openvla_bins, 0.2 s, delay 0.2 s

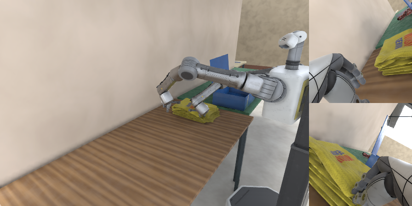R 370 95 1602, 10 66 75, 33 -73 60, 0, tips 17 41 135, 27 54 136, 6 58 136, -12 52 131. L 103 44 1580, 2 73 69, 1 69 -73, 32, tips 15 -26 134, 25 -74 136, 7 -75 135, -11 -75 131. Base. Camera 741, -2 -93 -36

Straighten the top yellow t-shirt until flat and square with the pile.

128 122 127 125 125 129 0 128 128 128 128 128 128 128 128 128 128 128 128 128 128 128 128 128 128 79 128 128 128 128 128 128 128 128 128 128 128 128 128 128 128
